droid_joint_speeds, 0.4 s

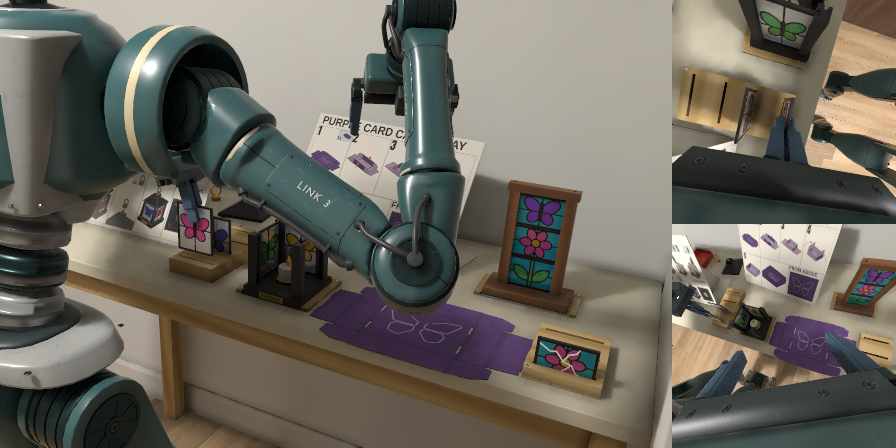R joints -8 62 58 132 -80 104 2, 318 -373 1166, 56 31 -77, 48 -87 -1, 110. L joints 78 37 -93 113 -100 69 -11, 391 54 924, 1 -28 -96, -100 -4 0, 3. Torso joints 436. Base. Camera -538 -705 1352, 84 41 -35, 46 -89 5

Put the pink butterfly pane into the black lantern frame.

[0.00, 0.00, 0.00, 0.00, 0.00, 0.00, 0.00, 0.00, 0.36, -0.32, 0.24, -0.01, 0.19, 0.38, 0.99, 1.00, 0.000, 0.000, 0.000, 0.000]
